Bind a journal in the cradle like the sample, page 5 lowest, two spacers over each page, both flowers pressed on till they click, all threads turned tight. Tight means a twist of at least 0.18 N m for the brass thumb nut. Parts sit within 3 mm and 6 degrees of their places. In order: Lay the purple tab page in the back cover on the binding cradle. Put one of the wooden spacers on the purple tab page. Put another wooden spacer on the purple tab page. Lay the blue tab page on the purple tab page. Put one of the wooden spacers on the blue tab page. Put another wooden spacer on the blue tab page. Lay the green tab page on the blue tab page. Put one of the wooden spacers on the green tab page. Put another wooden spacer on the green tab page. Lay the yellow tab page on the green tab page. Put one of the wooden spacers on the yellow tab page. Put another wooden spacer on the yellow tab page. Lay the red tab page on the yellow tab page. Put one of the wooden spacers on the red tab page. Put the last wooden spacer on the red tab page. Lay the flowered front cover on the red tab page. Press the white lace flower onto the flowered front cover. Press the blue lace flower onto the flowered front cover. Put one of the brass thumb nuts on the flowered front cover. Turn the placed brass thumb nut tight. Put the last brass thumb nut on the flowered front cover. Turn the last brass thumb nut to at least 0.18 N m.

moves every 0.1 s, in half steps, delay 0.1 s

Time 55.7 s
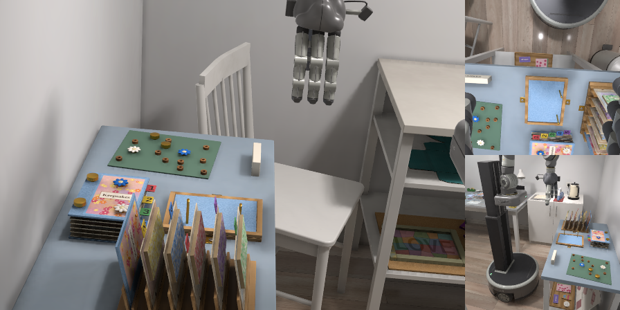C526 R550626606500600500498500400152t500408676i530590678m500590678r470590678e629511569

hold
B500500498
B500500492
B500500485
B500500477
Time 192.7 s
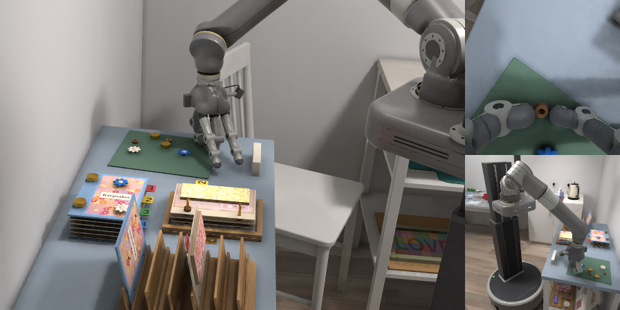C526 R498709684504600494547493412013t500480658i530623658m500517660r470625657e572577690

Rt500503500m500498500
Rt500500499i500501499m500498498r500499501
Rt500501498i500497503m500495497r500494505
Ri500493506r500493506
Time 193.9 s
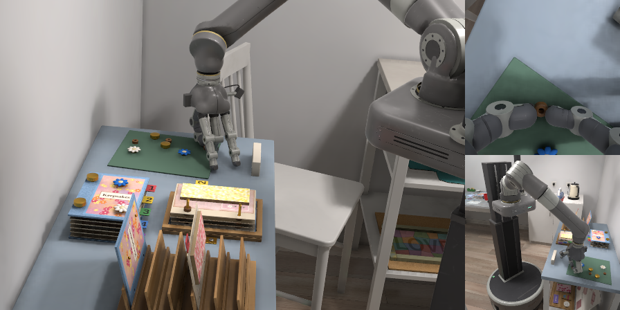C526 R498709684504600494547493412008t500482657i530608670m500513660r470606671e572577690

R503452486500496502500
R507440469500492502500e518456492
R517454434502484500500t500503499i500497501m500495498r500497501e511456486
R521472402502478500500
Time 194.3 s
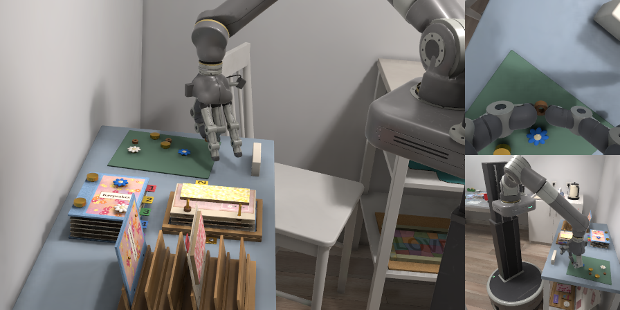C526 R499698679503600494551494414008t500482657i530606671m500513660r470603673e575568688

R523482386502474500500i500496502r500498501
R527484387502474500500i500496502
R527484387500474502500
R527484387500474502500
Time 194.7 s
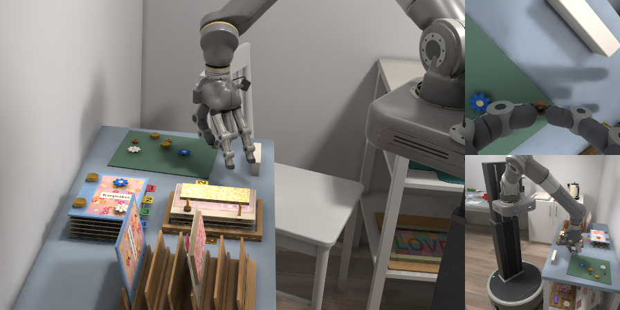C526 R505694654503600497567496426008t500482658i530602673m500513660r470600674e572558680

R527484387500474500500e477476464
R525484387500472500500e475482464
R527484387500474500500e472482459
R527484387502474502500e469482454
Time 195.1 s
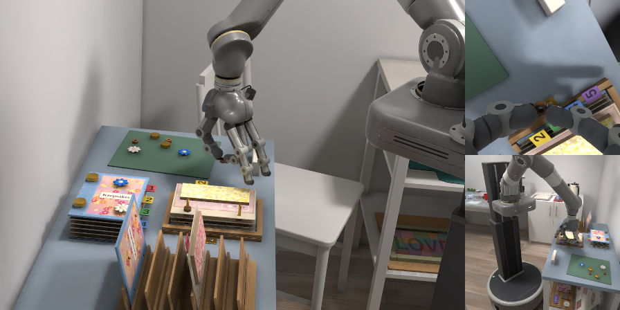C526 R511690628502600498581497441008t500482658i530600673m500513660r470600674e567553671

R527484387502474502500
R524486389500474500500
R524486393500474500500
R524486401500476502500
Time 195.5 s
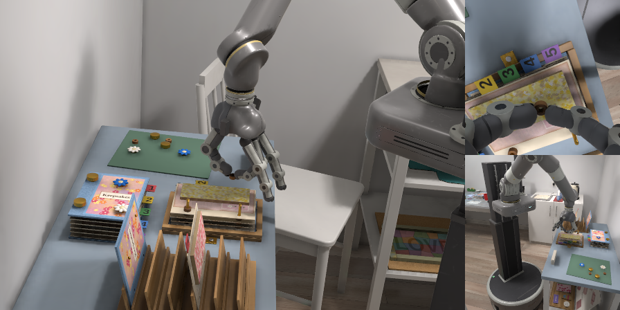C526 R517687603501600500591499459008t500482658i530600674m500513660r470600674e559550659

R519488424500482502500
R513492452500488500500
R505498477
hold
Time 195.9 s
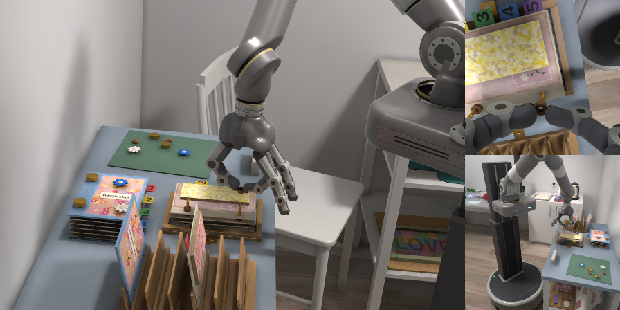C526 R520685588500600501596500470008t500482658i530600674m500513660r470600674e555549651

R500500500498500500500
hold
R500502502
R498514500e491512502
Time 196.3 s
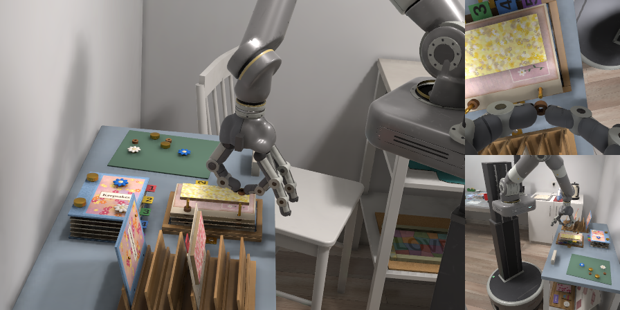C526 R520685588500600500596500470008t500482658i530600674m500513660r470600674e555549652

R498526498e482520500
R498528500e482518496
R500524500e486516497
R502522500
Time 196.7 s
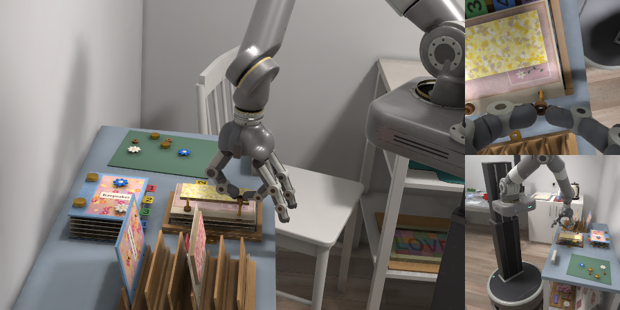C526 R520690588500600500595499470008t500482658i530600674m500513660r470600674e551553652

R502524500
R500528500
R500528500m500497498
R500518500t500501500m500499500
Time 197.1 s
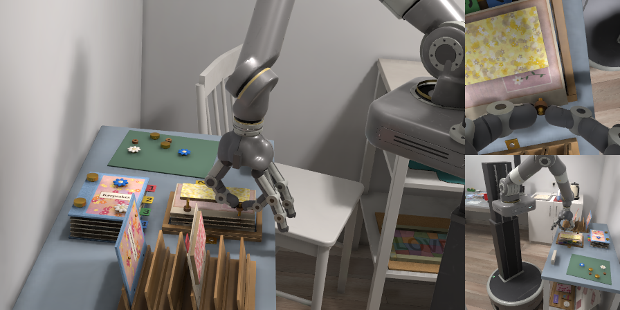C526 R520696588500600500595500470008t500482658i530600674m500513660r470600674e548557651

Rt500499500m500501500
Rt500497500m500502500
Rt500496500m500504500
Rt500494500i500510494m500508500r500510494
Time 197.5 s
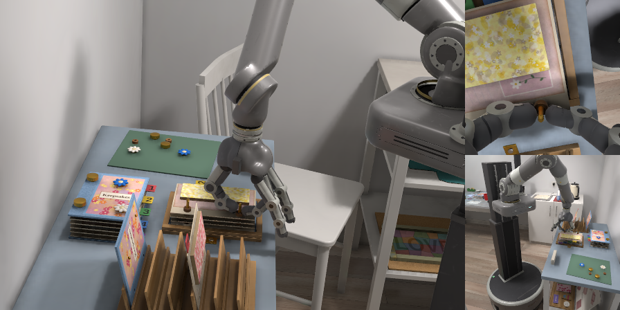C526 R520698588500600500595500470010t500481658i530600674m500514660r470600674e548557651

Rt500496500i500515490r500516490
Ri500519488r500518488
Ri500515489r500514490
Ri500509493r500510492
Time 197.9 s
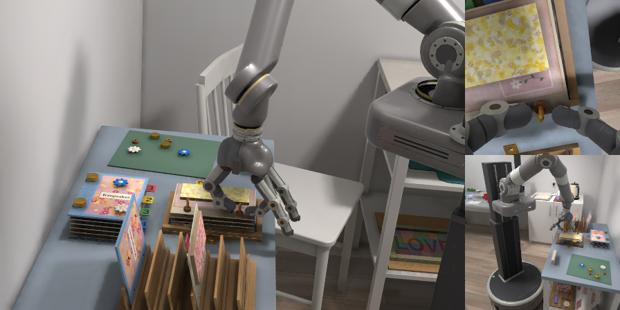C526 R520698588500600500595500470021t500476658i530617663m500521660r470616664e548557651

Ri500504496
Rr500504497
Ri500505496
hold
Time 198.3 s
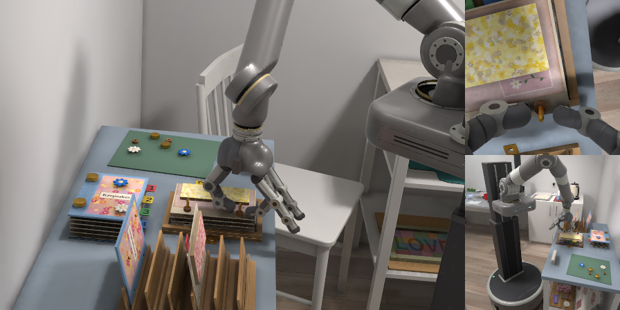C526 R520698588500600500595500470022t500476658i530619662m500521660r470624658e548557651

Ri500505496
R500496500i500504496
R500476500
R500454498500498498500
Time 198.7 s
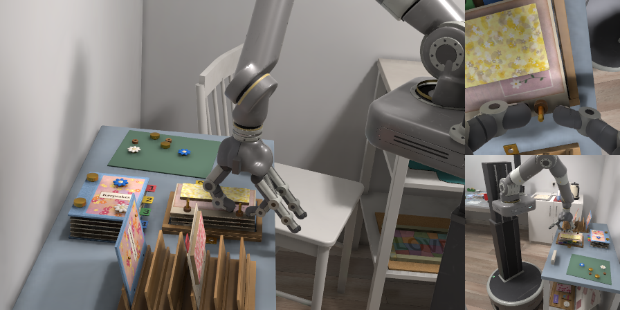C526 R520697588500600500595500470022t500476658i530623658m500521660r470625657e548557651

R497452495500492492500
R495464493501488488500
R495482493500492490500
hold
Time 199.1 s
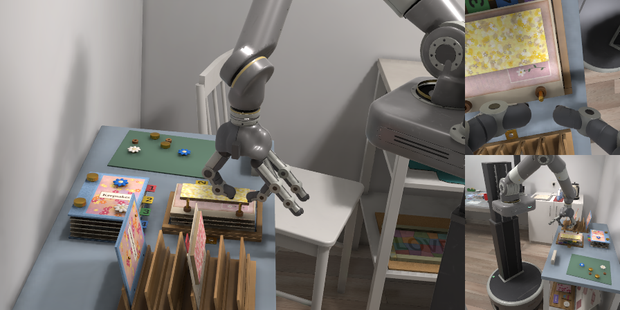C526 R519687587506600500597494476022t500476658i530625656m500521660r470625657e551553651

hold
hold
hold
Rt500493508m500508507
Rt500474519m500529518
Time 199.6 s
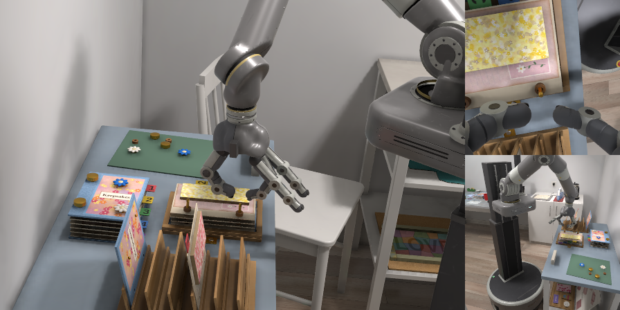C526 R519687586507600500597493476023t500476658i530625656m500521660r470625657e551553651

Rt500448520m500547519
Rt500445512m500554511
Rt500454501m500538502
Rm500525497
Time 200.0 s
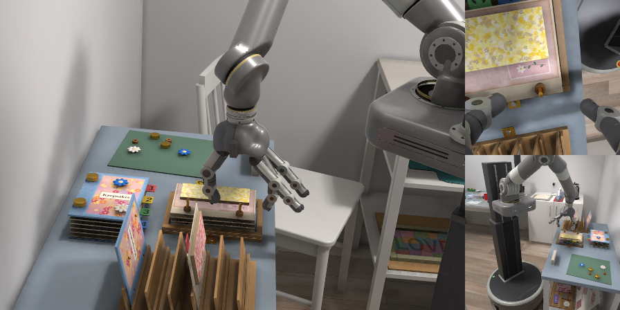C526 R519687586507600500597493476123t500427680i530625656m500573681r470625657e551553651

Rt500487497
hold
R500496500t500502499m500497499
R500478498t500511500m500488500
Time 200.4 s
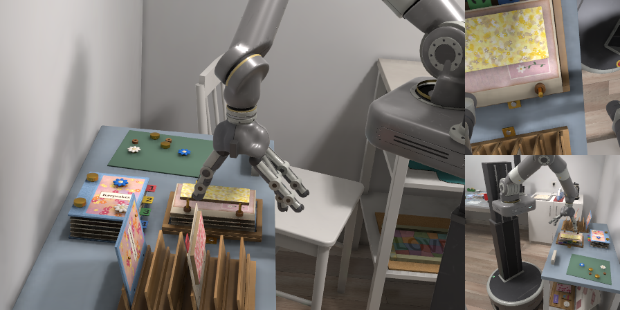C526 R519687586507600500597493476152t500408676i530625656m500590678r470625657e551553651

R499462494m500488500e515484505
R493458478498498498500t500510499m500489500
R484464462499496496500t500508499m500489500
R478476450499496496500t500507500m500489500
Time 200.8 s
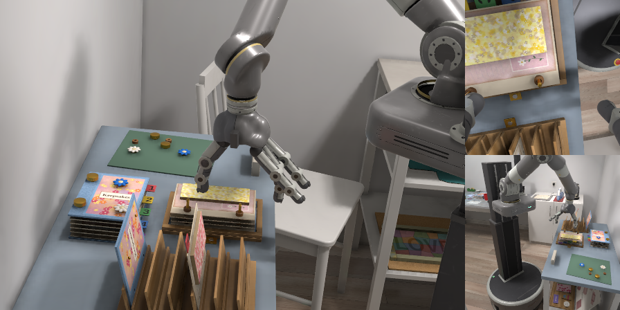C526 R518679583508600499597492477132t500420676i530625656m500575678r470625657e552551650

R478482444499496496500t500507500m500489500
R478484444499494494500t500507500m500489500
R478484444499494494500t500507500m500489500
R478484444499496494500t500508500m500489500
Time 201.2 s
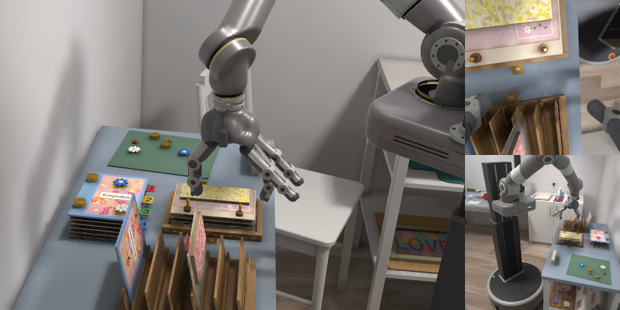C526 R514676572512599499598489481113t500427677i530625656m500563678r470625657e547553644

R477484446499496496500t500508500m500488500
R479484444499494496500t500509500m500488500
R479484444497494495500t500509499m500488500e475524464
R478484444497496495500t500509499m500488500e475526464
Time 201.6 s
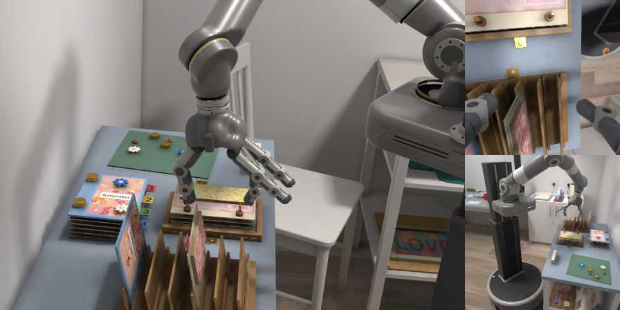C526 R508672558517599499598483486088t500437677i530625656m500548678r470625657e540558633

R477484446499496496500t500510500m500488500
R477484446499496496500t500510500m500488500
R478486444499494496500t500510500m500488500
R478486444499494496500t500511500m500487500
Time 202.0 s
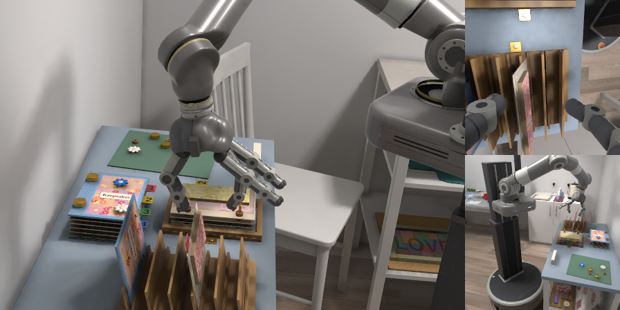C526 R503668545521598499597479489063t500447676i530625656m500534678r470625657e536562622

R478484444499496496500t500512500m500489500
R479484444499496496500t500512500m500494500
R479484444499494496500t500512500m500497500
R478484444499494496500t500512500
